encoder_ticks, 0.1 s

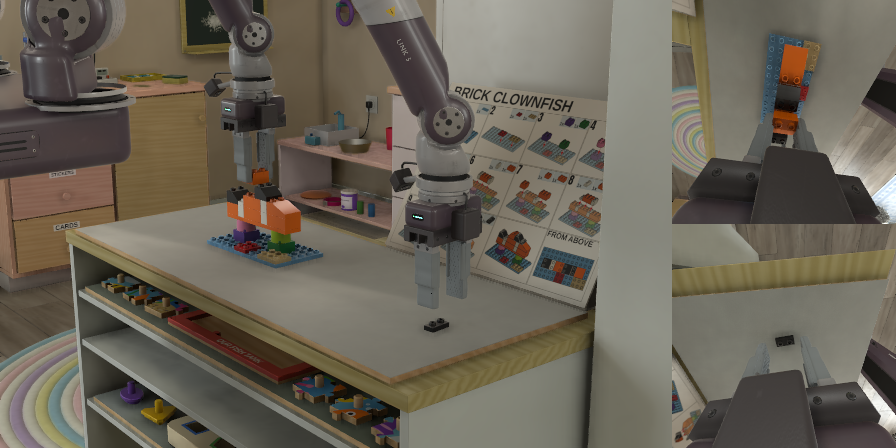R joints 37 49 33 70 0 28 47, 412 -457 60, 0 0 -100, -100 -10 0, 46. L joints -24 41 20 90 -1 29 -63, 445 15 136, 0 1 -100, -100 -3 0, 31. Torso joints 792. Base. Camera -455 -1345 472, 60 76 -25, 79 -62 -1
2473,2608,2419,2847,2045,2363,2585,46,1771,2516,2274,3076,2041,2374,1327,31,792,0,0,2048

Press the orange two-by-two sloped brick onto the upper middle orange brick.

2473,2608,2419,2847,2045,2363,2585,46,1771,2529,2279,3070,2041,2361,1327,21,792,0,0,2048
